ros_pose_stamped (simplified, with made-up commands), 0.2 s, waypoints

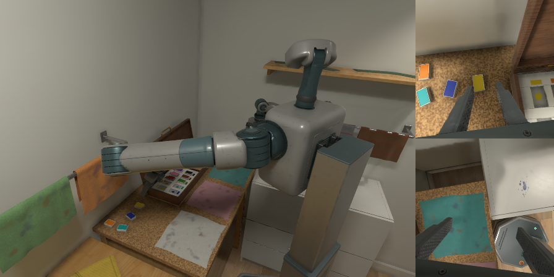R 483 -358 215, 0 0 -100, -99 -14 0, 128. L 617 348 105, 40 21 -89, 47 -88 0, 43. Base. Camera -319 782 910, 66 -60 -44, -65 -75 4
right_pose: {position: {x: 0.4829, y: -0.3580, z: 0.2153}, orientation: {x: -0.754, y: 0.657, z: -0.001, w: 0.002}}
right_gripper: {position: 0.1280}
left_pose: {position: {x: 0.6174, y: 0.3480, z: 0.1052}, orientation: {x: -0.944, y: -0.236, z: -0.225, w: 0.056}}
left_gripper: {position: 0.0435}
base: {forward: 0.0000, left: 0.0000, turn_left: 0.000}

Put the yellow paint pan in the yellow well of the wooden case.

right_pose: {position: {x: 0.4833, y: -0.3580, z: 0.2153}, orientation: {x: -0.754, y: 0.657, z: -0.001, w: 0.002}}
left_pose: {position: {x: 0.6294, y: 0.3783, z: 0.0705}, orientation: {x: -0.941, y: -0.236, z: -0.235, w: 0.059}}
base: {forward: -0.0001, left: 0.0001, turn_left: 0.000}
